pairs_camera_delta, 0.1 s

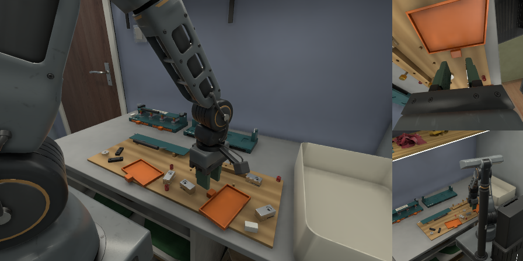R 33 129 475, -1 91 41, -68 30 -67, 34. Base. Camera 377, 1 -91 -41

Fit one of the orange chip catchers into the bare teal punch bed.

position x=+0 y=+2 z=+1 rotation rx=+0.0 ry=-0.1 rz=-0.1
